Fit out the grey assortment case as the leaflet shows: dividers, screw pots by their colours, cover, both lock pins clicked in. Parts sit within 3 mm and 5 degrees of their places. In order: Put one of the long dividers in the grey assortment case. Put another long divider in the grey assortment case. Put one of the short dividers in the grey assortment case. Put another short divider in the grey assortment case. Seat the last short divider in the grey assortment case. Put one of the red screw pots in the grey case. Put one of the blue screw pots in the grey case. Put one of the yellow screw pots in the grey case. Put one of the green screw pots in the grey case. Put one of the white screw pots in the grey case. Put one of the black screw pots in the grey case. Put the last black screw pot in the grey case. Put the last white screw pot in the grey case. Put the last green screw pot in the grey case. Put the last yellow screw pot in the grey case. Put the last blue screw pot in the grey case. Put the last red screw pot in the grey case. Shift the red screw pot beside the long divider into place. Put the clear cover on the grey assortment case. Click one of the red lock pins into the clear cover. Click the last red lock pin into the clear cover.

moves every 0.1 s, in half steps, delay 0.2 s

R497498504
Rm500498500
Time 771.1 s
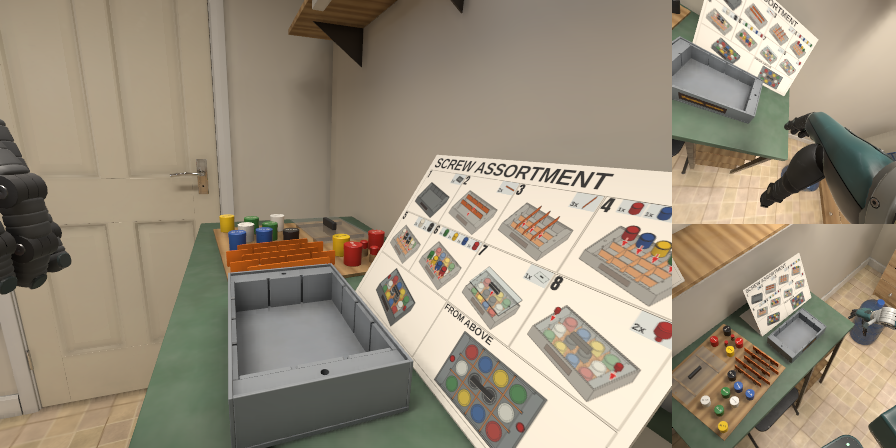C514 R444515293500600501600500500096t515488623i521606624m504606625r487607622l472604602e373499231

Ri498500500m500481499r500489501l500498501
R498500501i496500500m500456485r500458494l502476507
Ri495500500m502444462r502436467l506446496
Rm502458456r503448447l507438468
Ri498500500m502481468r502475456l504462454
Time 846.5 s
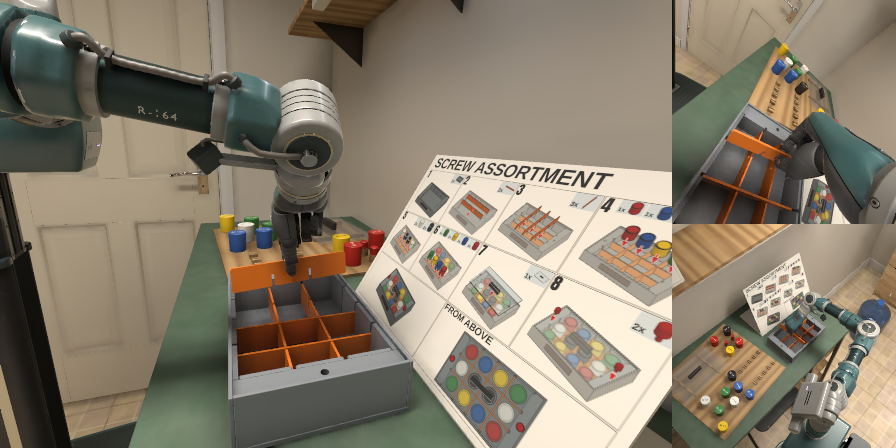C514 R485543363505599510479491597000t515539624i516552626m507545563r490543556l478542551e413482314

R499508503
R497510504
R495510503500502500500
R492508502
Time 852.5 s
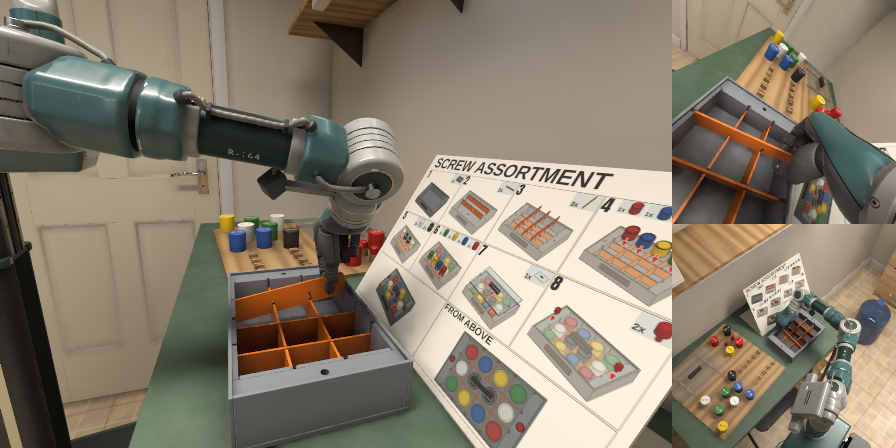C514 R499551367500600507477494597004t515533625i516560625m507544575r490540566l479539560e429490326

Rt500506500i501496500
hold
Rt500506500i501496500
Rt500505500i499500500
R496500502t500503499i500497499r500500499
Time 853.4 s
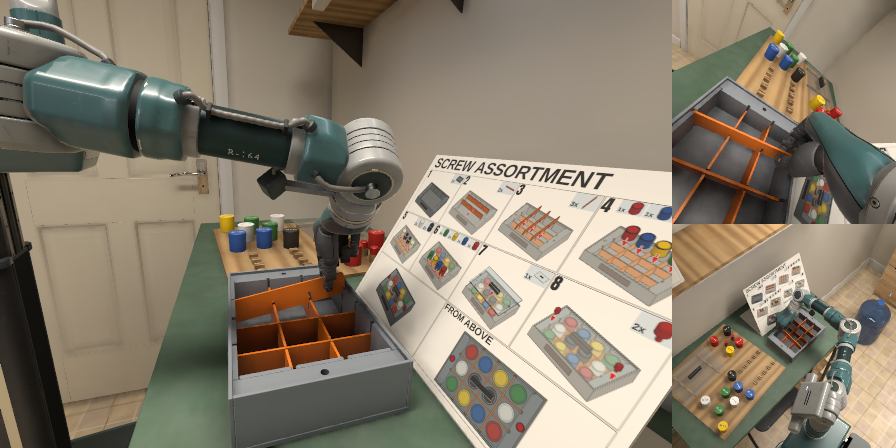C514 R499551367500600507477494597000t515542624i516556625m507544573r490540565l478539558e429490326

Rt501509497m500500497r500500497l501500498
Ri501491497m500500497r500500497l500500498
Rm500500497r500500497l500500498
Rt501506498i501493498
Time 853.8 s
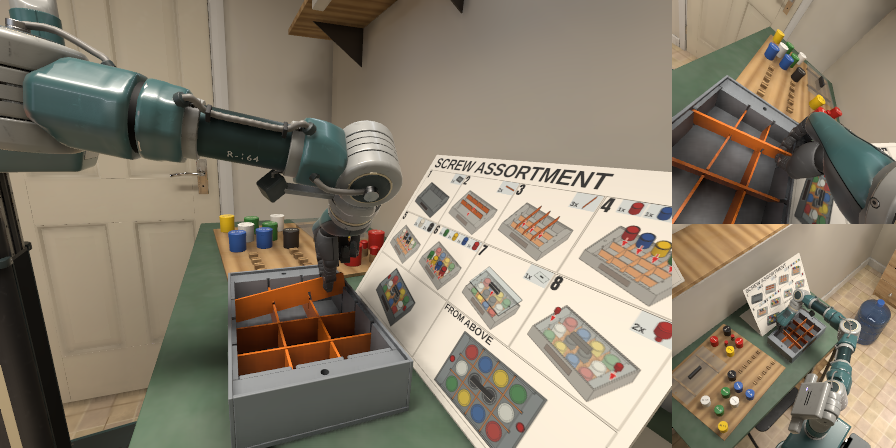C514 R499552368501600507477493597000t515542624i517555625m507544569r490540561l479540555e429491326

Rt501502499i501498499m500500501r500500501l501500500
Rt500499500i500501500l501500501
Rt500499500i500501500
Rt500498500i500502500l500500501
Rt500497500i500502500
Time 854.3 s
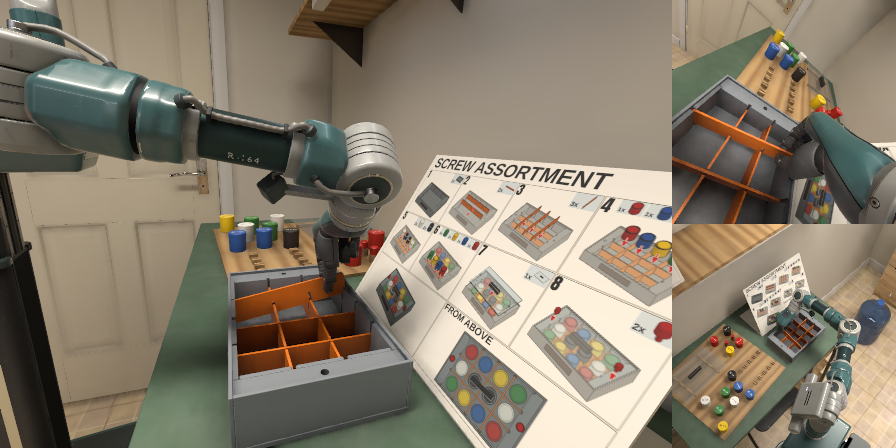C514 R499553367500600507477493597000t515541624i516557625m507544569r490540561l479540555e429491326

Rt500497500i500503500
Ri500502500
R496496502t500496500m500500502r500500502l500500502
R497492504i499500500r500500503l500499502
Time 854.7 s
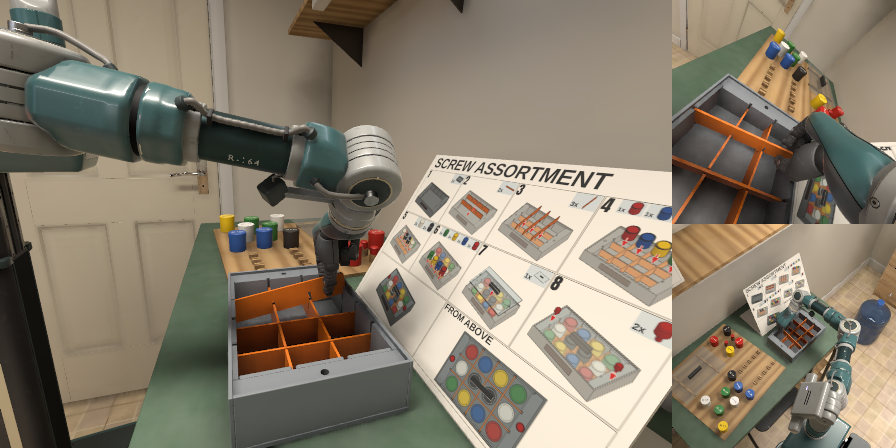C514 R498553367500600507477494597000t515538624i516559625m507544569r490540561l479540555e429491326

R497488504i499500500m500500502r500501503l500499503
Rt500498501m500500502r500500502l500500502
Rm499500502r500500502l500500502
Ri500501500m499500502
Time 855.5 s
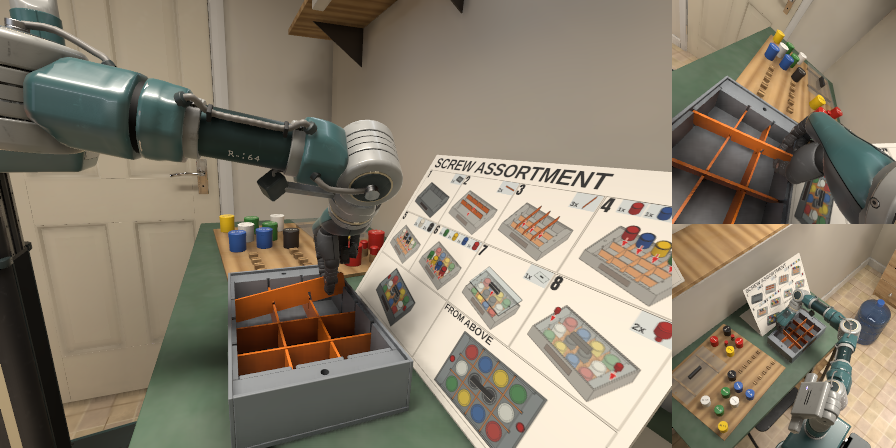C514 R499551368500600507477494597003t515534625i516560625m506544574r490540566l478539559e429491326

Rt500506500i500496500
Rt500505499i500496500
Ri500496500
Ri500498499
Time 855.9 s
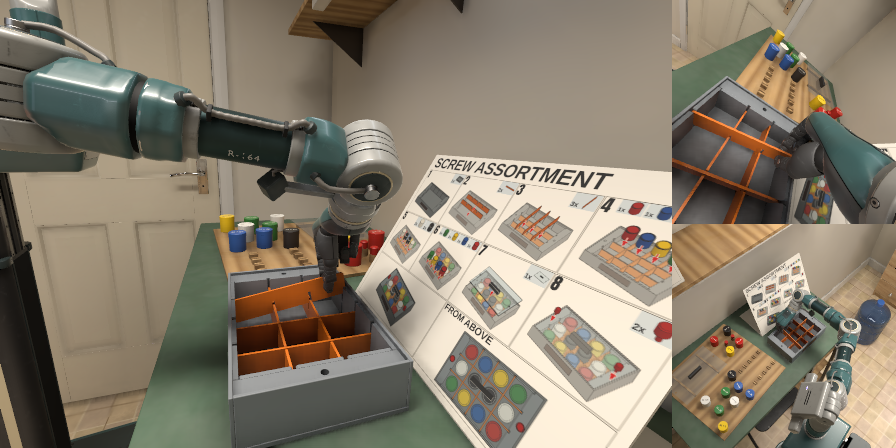C514 R498551368500600507477494597000t515540625i516556626m507544574r490540566l478539559e429490326

Rt501507498i501494498m500500499r500500499l501500499
Rt502512496i502490496m500500497r500500497l501500497
Rt502513496i502489496
R496500502i502489496m500500497r500500497
R496504502t501512496m500500497r500500497l501500498
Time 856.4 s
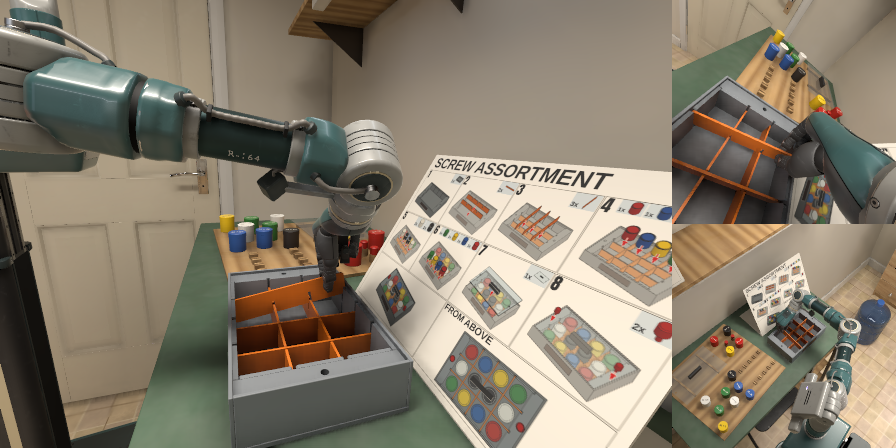C514 R499552368500600507477494597000t515542624i516555625m507544572r490540563l479539557e429490326

R496510502m500500497l501501498
R496510502m500500497r500500497l501501498
R496510502m500500497r500500497l500500498
hold
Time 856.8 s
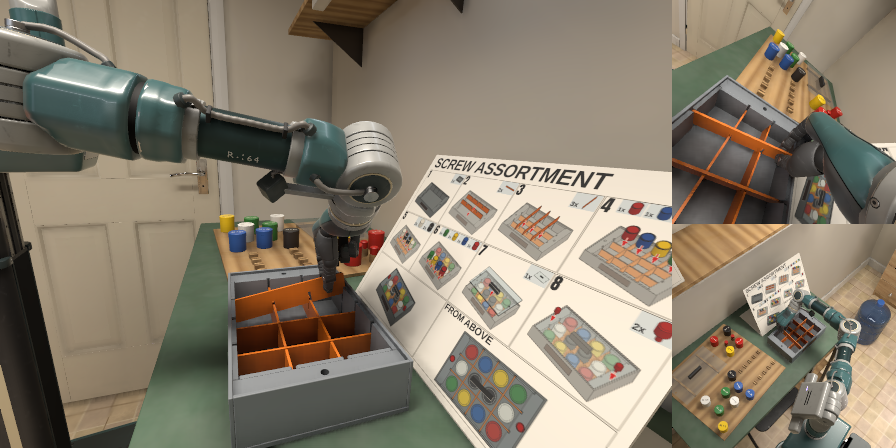C514 R498552368501600507477493597000t515542624i516555625m507544568r491540560l480540555e429491326

Rm500500497r499501498l500500498
Rt501509497i501492497r500501499
Rt500503499i500497499m500500501l500501500
Rt500499500i500501500r500499501l500500501
Rt500499500r500499501
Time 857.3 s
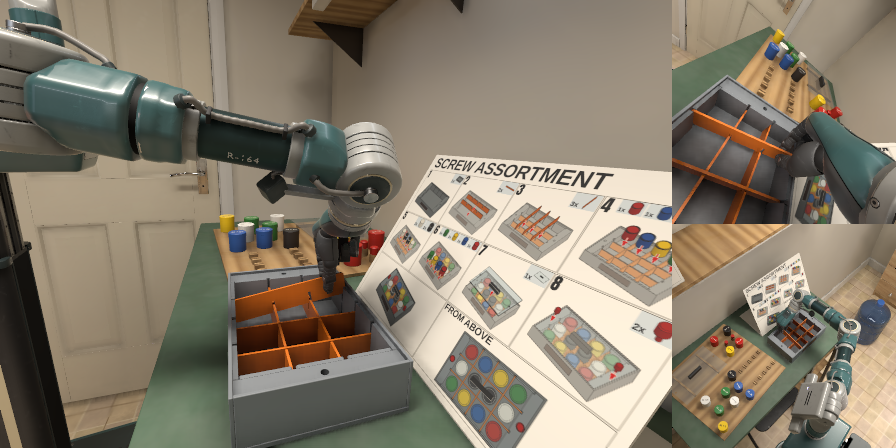C514 R498552368501600507477493597000t515541625i516555625m507544565r491541558l479540552e429491326

Rt500499500i500502500
Rt500498500i500503500
Rt500494500i499506500m500500501r500500501l501500501
Rt500493499i499504500m500500502r500500503l500500502
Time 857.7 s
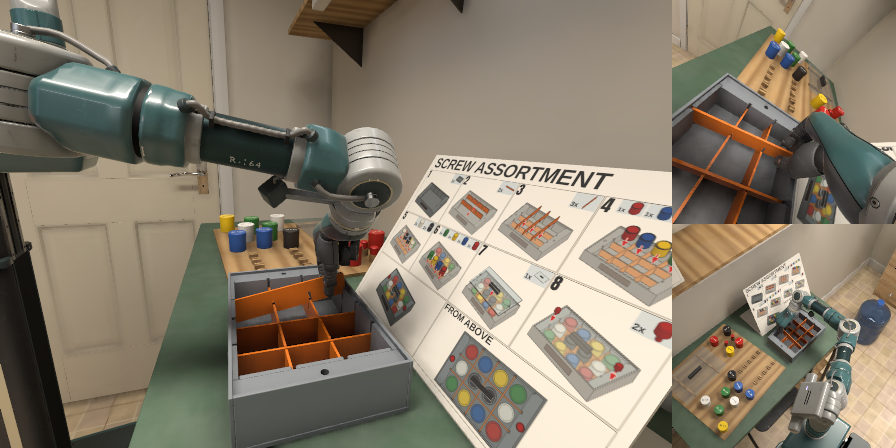C514 R499553368500600507477494597000t514539625i516557625m507544567r491540559l479540553e429491326

Rt501495500r500500503
Rt501498500m500500502
R496496502m500500502r500500502l500500502
R496490502r500500502
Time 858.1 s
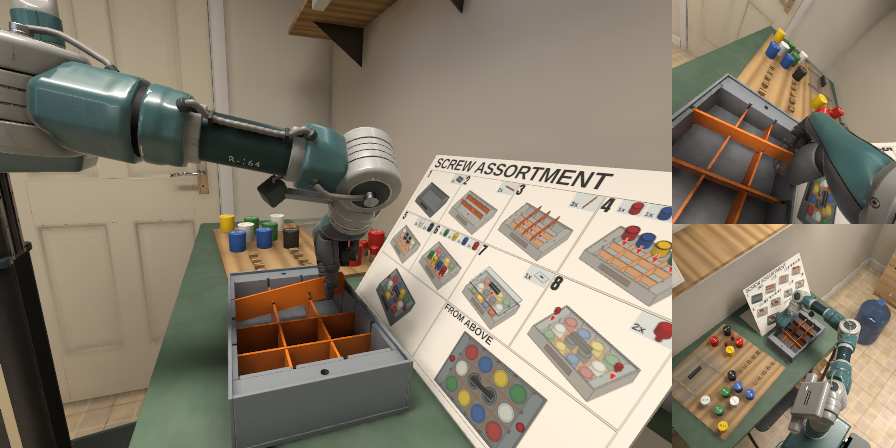C514 R498553368500600507477494597005t515533624i516561625m507544569r491540562l478540555e429491326

R496486502m499500502
R496488502m499500502r500500502l500500502
Rm500500502
Rm500500502
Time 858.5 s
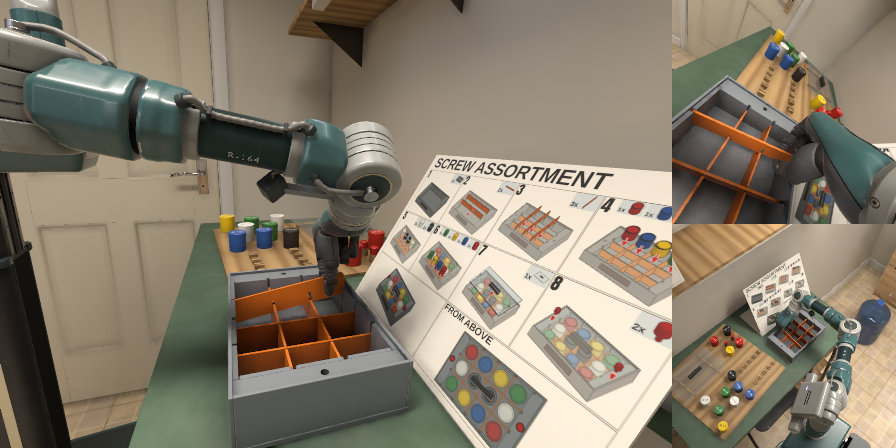C514 R498552368500600507477494597005t515533625i515561625m506544571r491540564l478540557e429491326

Rm500500502r499501502l501499502
hold
hold
hold
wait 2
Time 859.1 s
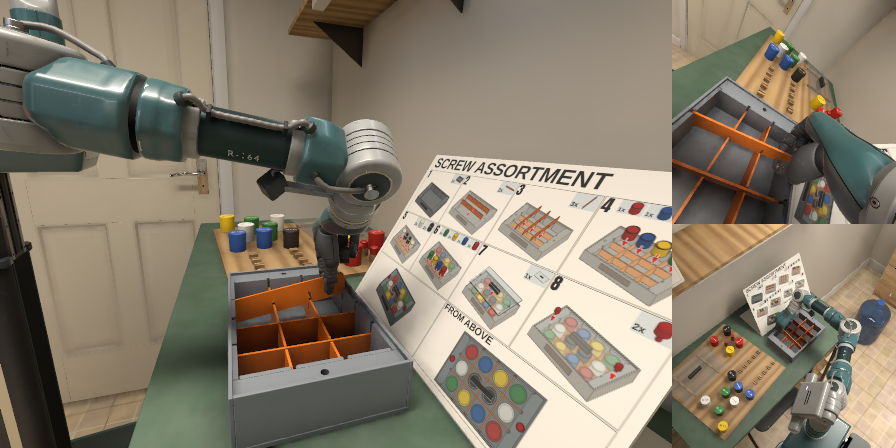C514 R498551368500600507477494597005t515533625i515561625m506544574r490540566l479539560e429491326

Rt500506500i501495500
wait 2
R496498502t500505500i500495500
Rt500505500i500496500
Rt500502500i501495500
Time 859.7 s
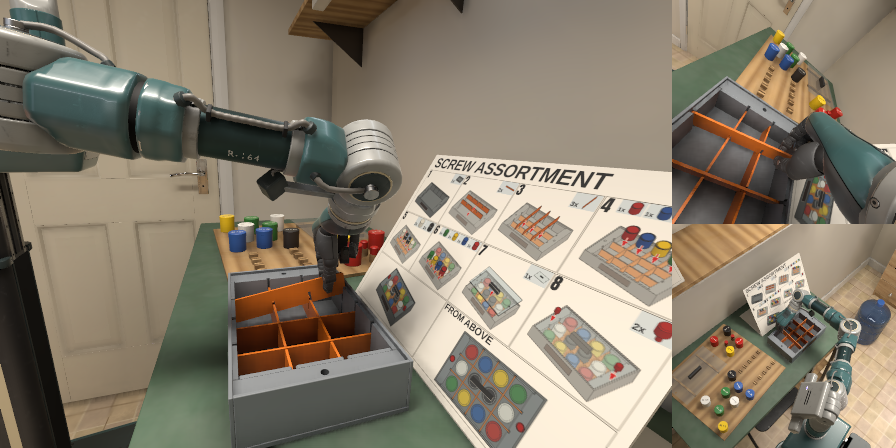C514 R498551368500600507477494597000t515539625i516556626m506544574r490540566l479539560e429491326

Rt501505498i501496498r500500499l500500499
R496500502t501509496i502492496m500500498r500500497l500500498
Rt501513495i501489495m500500497l501500497
Rm500500497r500500497
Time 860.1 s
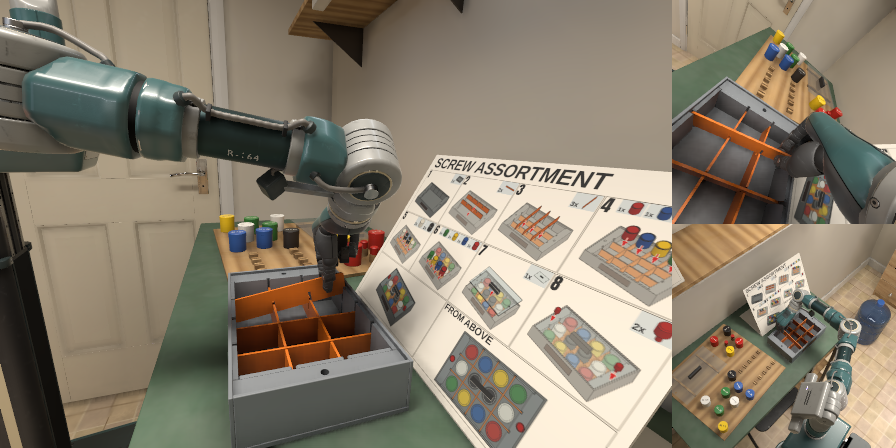C514 R498551368500600507477494597000t515540625i517554625m506544573r490540565l479539559e429491326

R496500502m500500497r500500497l501501497
R496508502i502490496m500500497r500500497
R496510502m500500497r500500497l500500498
Rm500500497r500500497l500500498
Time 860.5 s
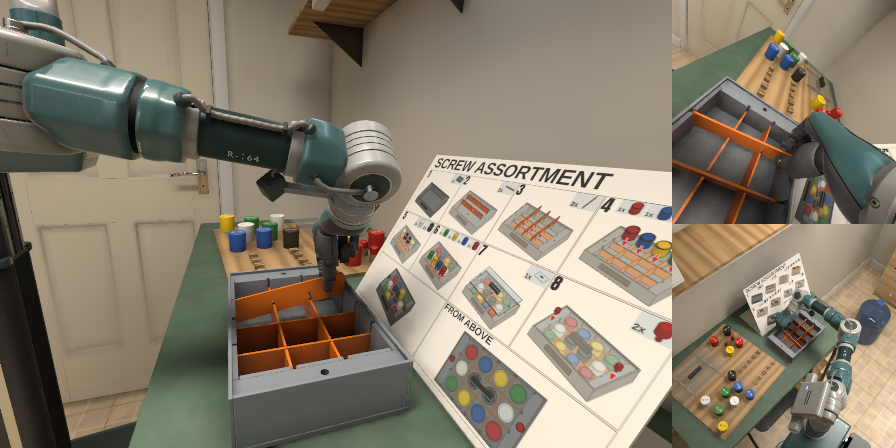C514 R498552368500600507477494597000t515541624i516553625m506544569r490540562l479540556e429491326

hold
R496508502m500500497r500501497l500501498
hold
Rt501506498i501495498m500500499r500500499
Rt500501500i500500501m500500502r500499501l500499501
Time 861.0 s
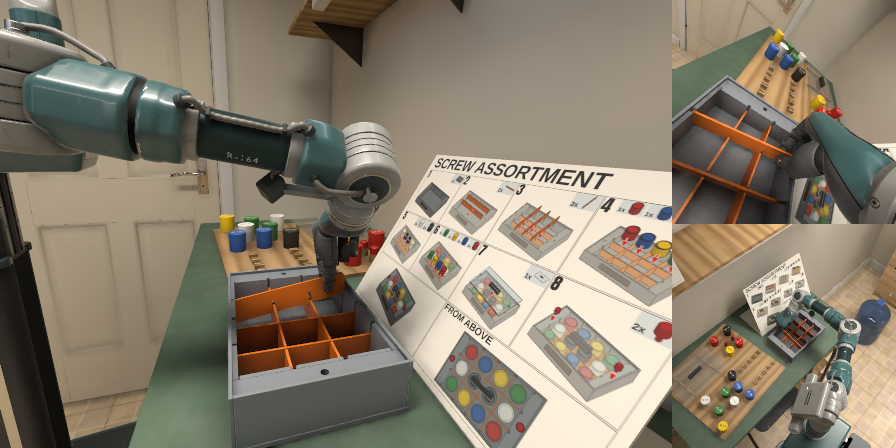C514 R498552368501600507477493597000t515541624i517553625m506544565r490541558l478540553e429491326

Rt500499500i500501500m500500502
Rt500498500i500501500r500500501
Rt500498500i500502499
Rt500498500i499503500
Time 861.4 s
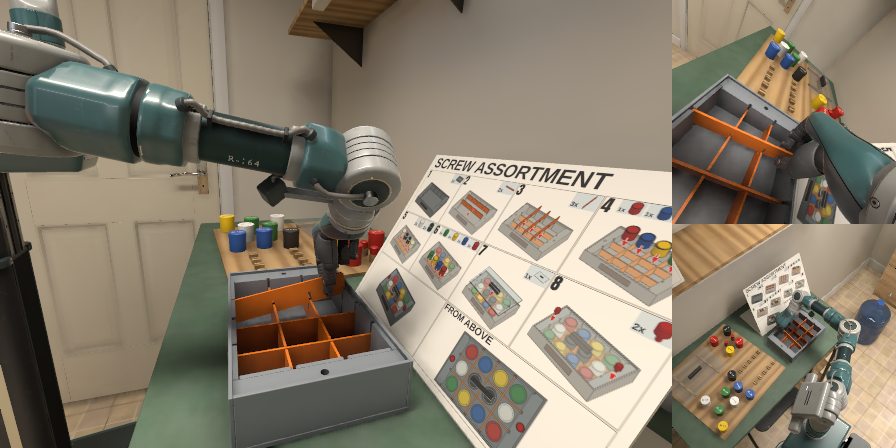C514 R498553368500600507477494597000t515539625i517555625m506544567r490540559l478539554e429491326

Rt500496500i499504500
Rt500497500i499502500
Ri500502500m500500502r500500502l501500502
Rt501498500i500502500l500500503
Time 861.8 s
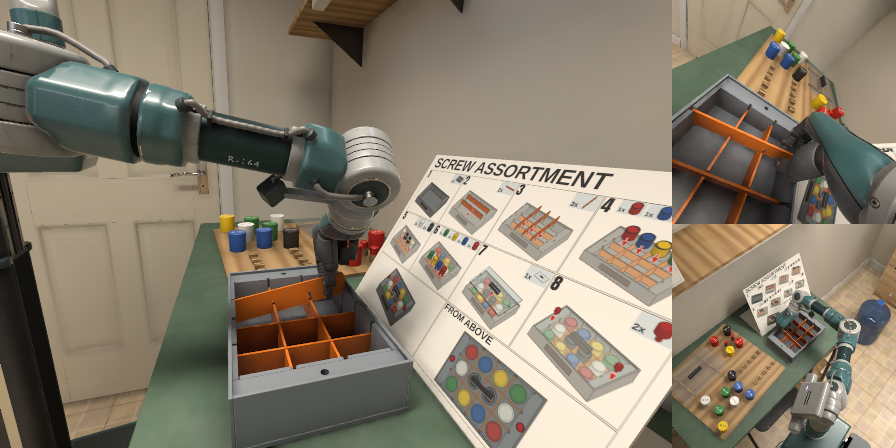C514 R498553368500600507477494597001t514535625i516558625m506544567r490540559l478539554e429491326

R496490502m500500502r500501504l500500503
R496474502m500500502r500500504l500500503
R496470502m500500502r500501503
R496480502m500500502r500500502
Rm500500502r500500502l501500502
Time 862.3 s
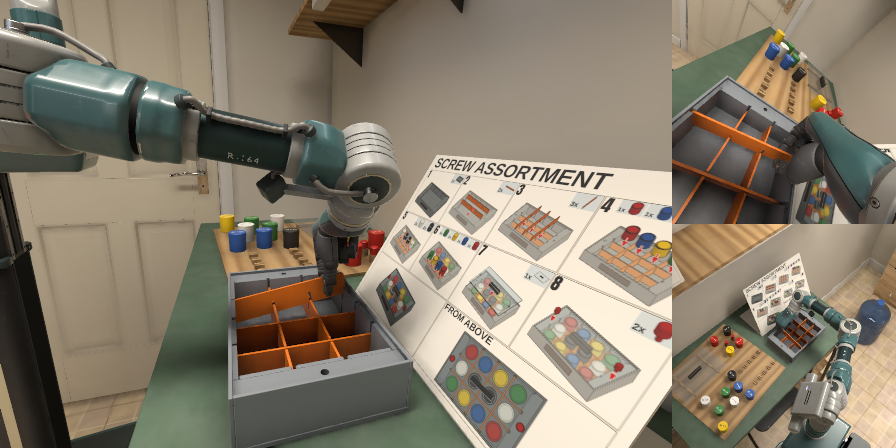C514 R498550368501600507477494597004t515533625i516560625m506544570r490540564l478539558e428490325

Rm500500502
R498500501m500500502
R488500499501500497500
R473498496503500492500
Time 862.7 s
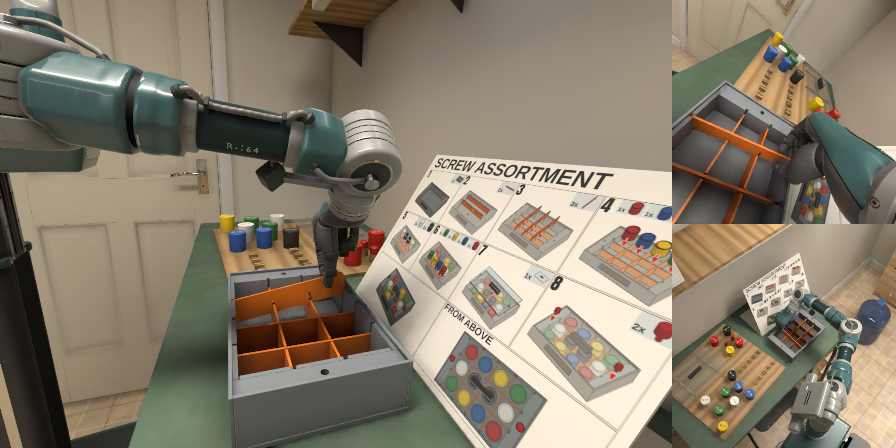C514 R498549368500600507477494597004t515533624i516560625m506544573r490540566l479539560e428490325

R461498489504500489500m500499501
R458498488504500489500
R457500490504500489500
R459500490504500489500
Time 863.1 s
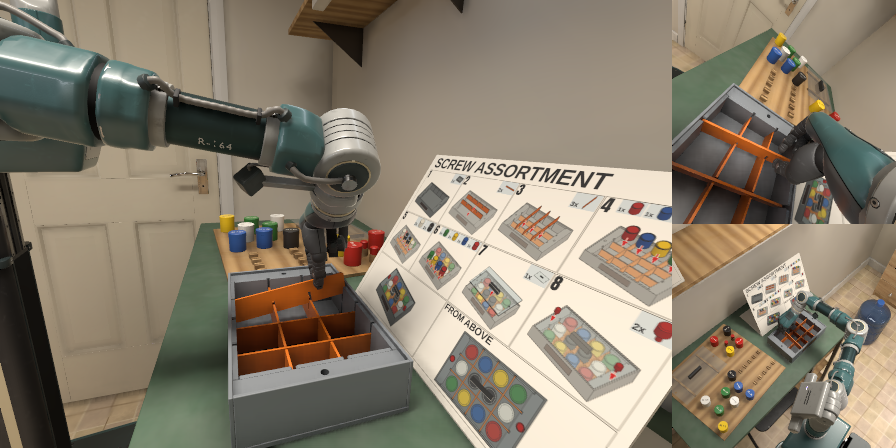C514 R492549366507599508476493597004t515533624i516560625m506544574r490540566l479539560e421487319

R461502490504500491500
R466508490504500491500
R475518495
R487528497501500497500
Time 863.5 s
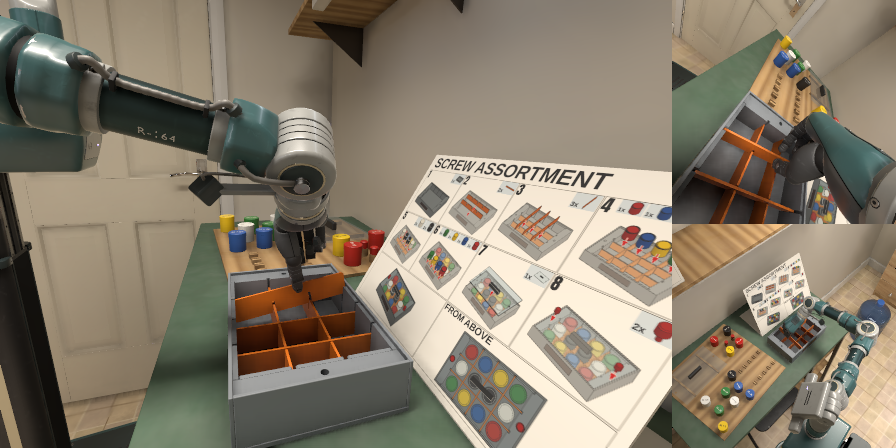C514 R485550364514598511476493597003t515533624i516560625m506543574r490540566l479539560e413482314

R496526502
hold
hold
hold
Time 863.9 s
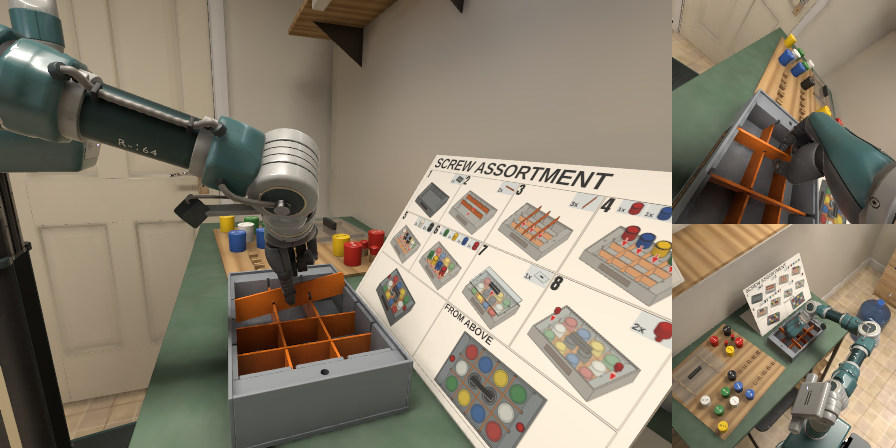C514 R484555364515598511476493597003t515533624i516560625m506543574r490540566l479539560e412482314

hold
hold
Rt500505500i500497501
hold
Rt499505500i500495500
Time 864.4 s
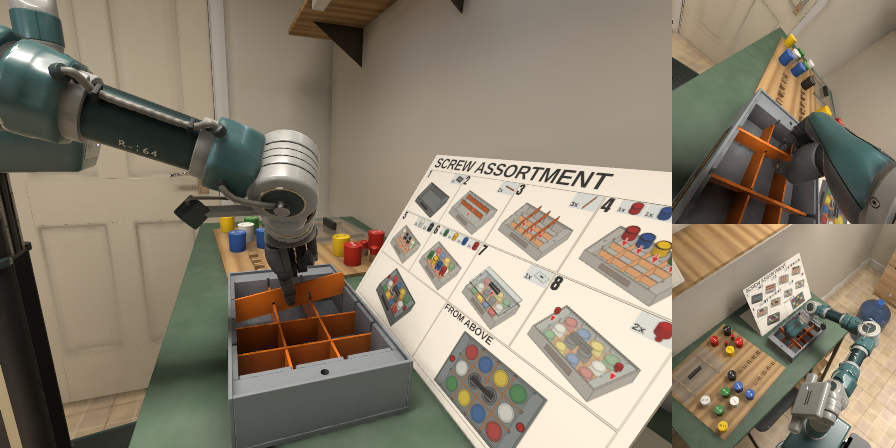C514 R484554364515598511476493597003t515534625i516560625m506543574r490540566l479539560e412482314

Rt500505500i501493500
Rt500502499i501496499
Rt501506498i501494498m500500499r500500499l500500499
R496492502t501509497i501493497m500500497r500500497l500500497
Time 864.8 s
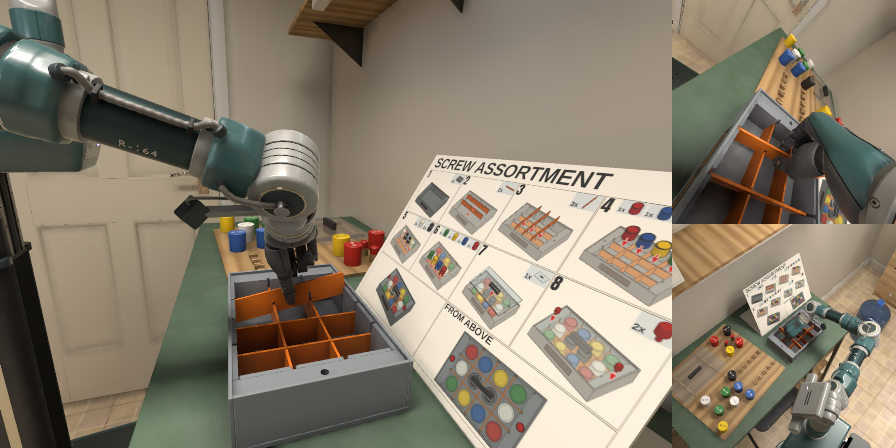C514 R484554363515598511476493597000t515538625i517554626m506543574r490540566l479539560e412482314

R496478502
R496464502i501493498m500500497r500500497l501500497
R496458502t500509497m500500497r500500497l501501497
R496458502m500500497
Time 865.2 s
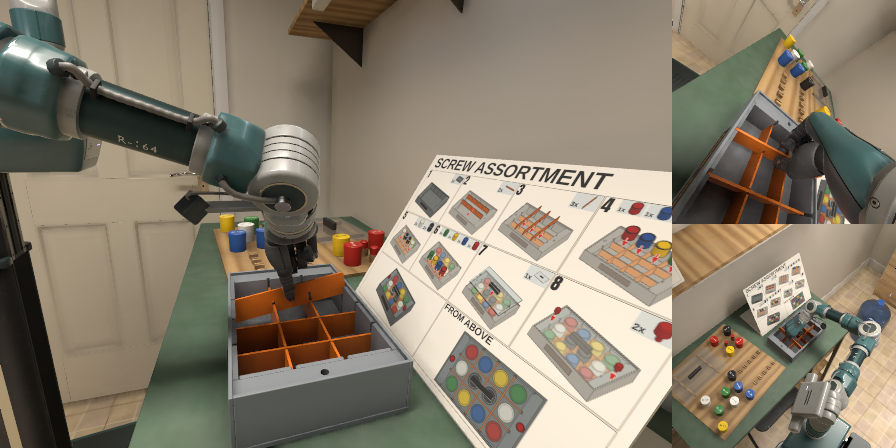C514 R484551364515598511475493597000t515538625i517552625m506543571r490540563l479539557e411481313

R496460502i501495498m500500497r500500497l500500498
R498474501t501506498i501495498m500500497r500500497l500500498
Ri501494498m500500497l500500498
Rm500500497r499501498l500501498
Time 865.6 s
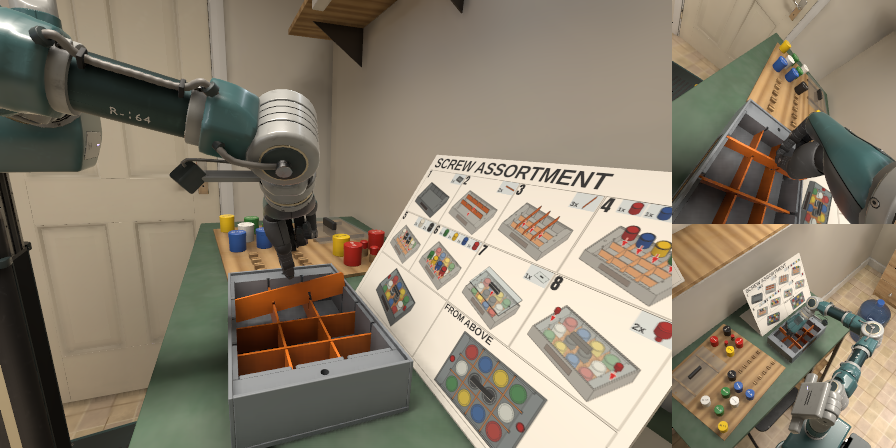C514 R484544364515598511475493597000t515542624i517551625m506544567r491540559l479540554e410480313

Ri501493497m500500497
Rt501507498m500501498r499501499l500501499
R506498504499500503500i501492497m500501498r500501498l500501499
R522498509498500505500t501502499i500498499m500501500r500502499
R540498513496500509500m500500502r500501501l500500501
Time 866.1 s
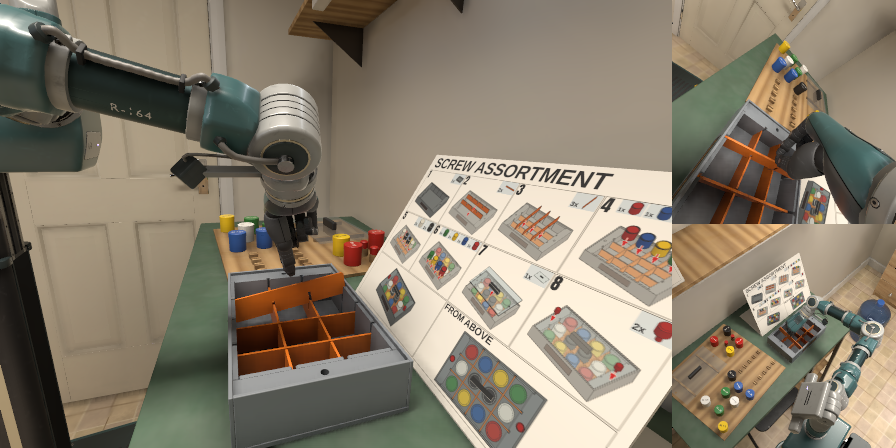C514 R484544364515598511476493597000t514541624i517552625m506544564r490541557l479541552e411480313

R547498517495500512500m500500503r500500503l500499502
R548498516495500512500m500499503l501499503
R548498514496500511500m500499503e561522545
R542502512496500509500r500500501
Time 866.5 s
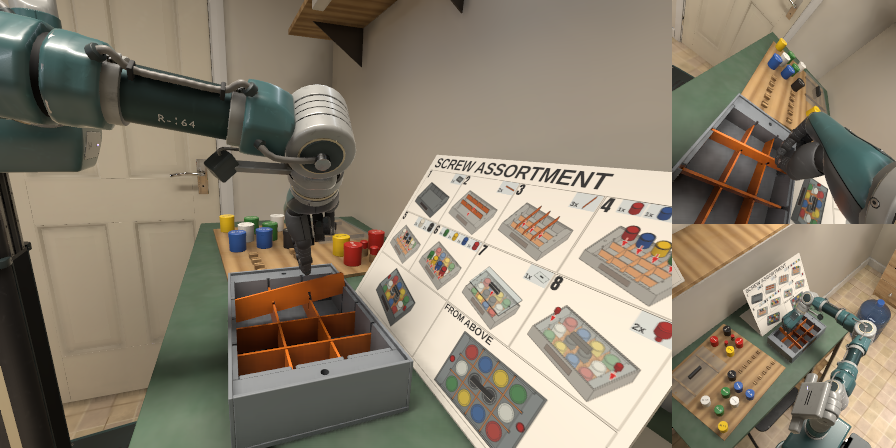C514 R492544366507599509476493597000t514541624i517552625m506544565r490542558l478541553e421487320

R533510512496500506500m500500501
R518514509497500504500
hold
hold
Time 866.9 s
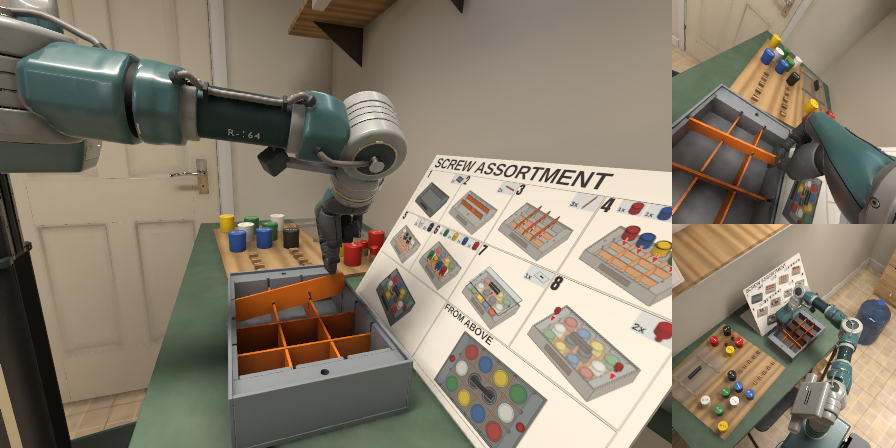C514 R501545369501600507476493597000t514541624i517552625m506544568r490542560l479541554e430490327

hold
hold
R498506501
R498512501
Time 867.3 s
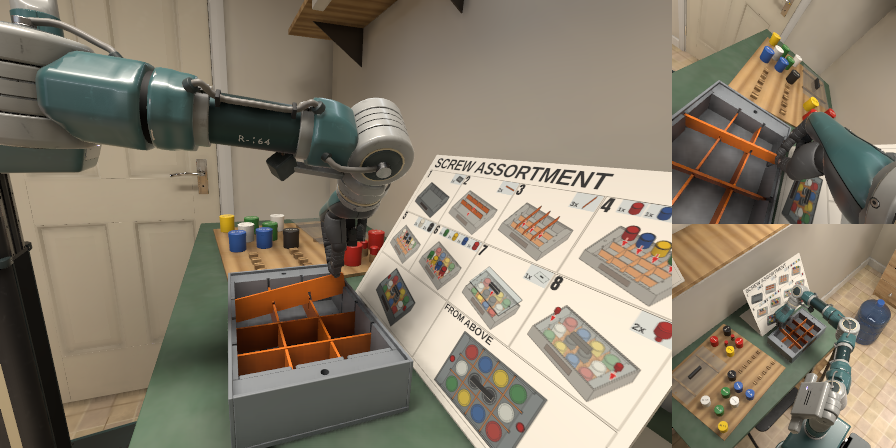C514 R501546368501600507476494597000t514541624i517552625m506544568r490542560l479541554e430490327

R496514502
R498516501t501505499i501495499m500500501r500500501l500500501
Rr500499502l500499501
Rt501506498m500500502
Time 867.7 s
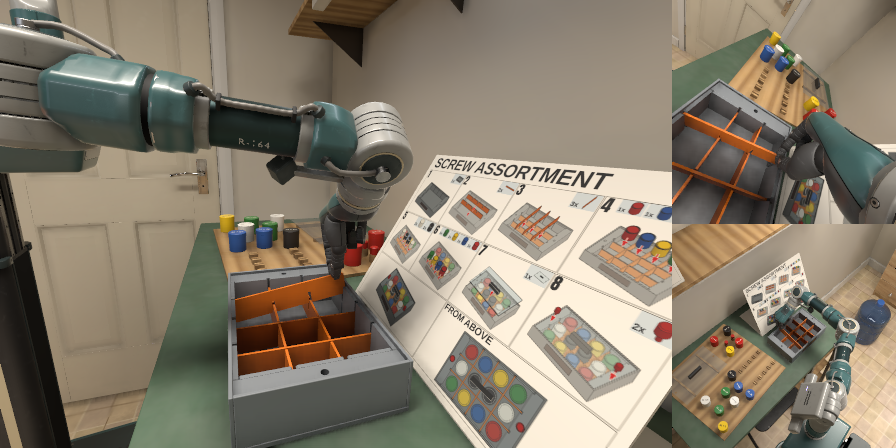C514 R501547369501600507476493597000t515541623i517551625m506544568r490542560l479541554e431490328

Rt501507498i501495498l500499501
hold
R497516499
R497518499498500501500
R497520499
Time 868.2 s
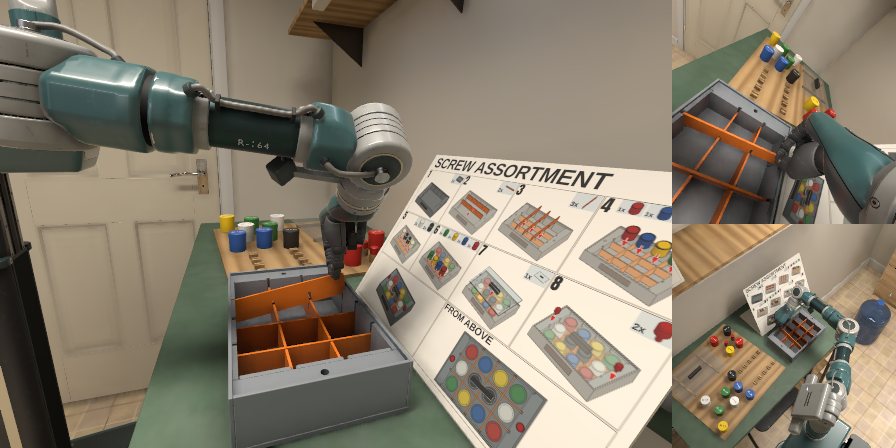C514 R501547369501600508477493597000t515541624i517552625m506544570r490541562l478539556e431490328

R497522499
R497526499
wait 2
Ri501490497
Rt501508497i501489496
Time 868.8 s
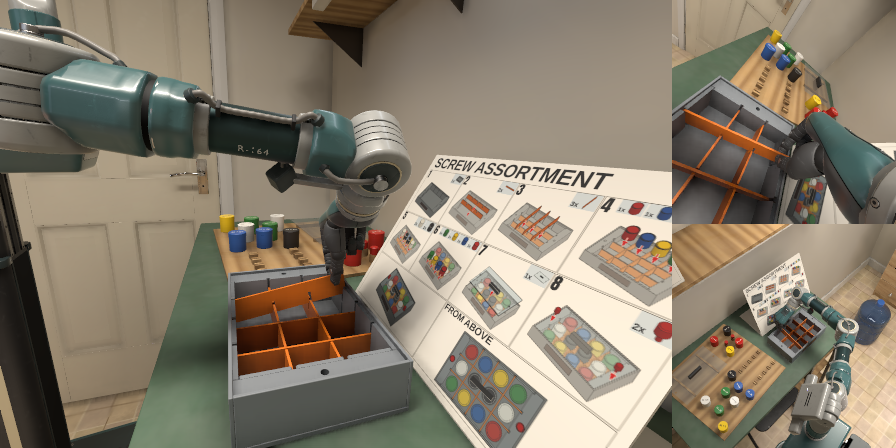C514 R501550369501600507476493597000t515541624i517554626m506544570r490541562l478539556e431491328

Rt501507498i501491497
Rt501503499i501497499
Rt501500500i501501500
Rt500499500i500502500
Rt500498500i500502500
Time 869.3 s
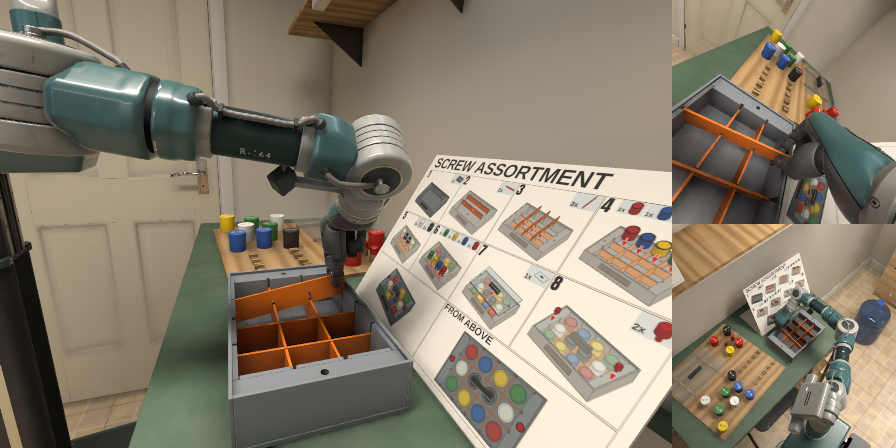C514 R501550369501600507476493597000t515540624i517554626m506544570r490541562l478539556e431491328

Rt500497500i500502500
Rt500496500i500504500
hold
Rt500497500i499503500m500500502r500500502l500500502
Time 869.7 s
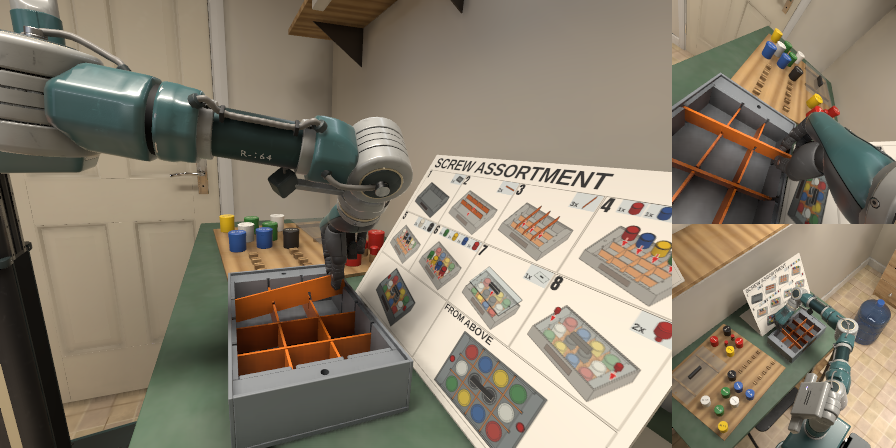C514 R501551369501600507476494597000t515538624i517557626m506544570r490541562l478539556e431491328

hold
R498494501m500500502r500500502
R498478501t500499500m500500502r500500502l501500502
R498462501504502503500m500500502r500500502
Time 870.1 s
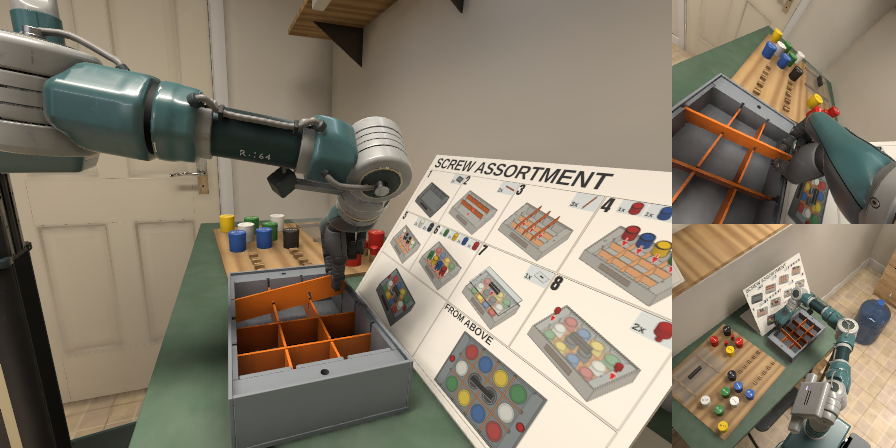C514 R501551369501600507476494597003t515534624i516560626m506544571r490541564l478539558e431491328

R500462500515508508500m500500502
R504474500525514514500
R506484499528516515500
R504488498527514513500
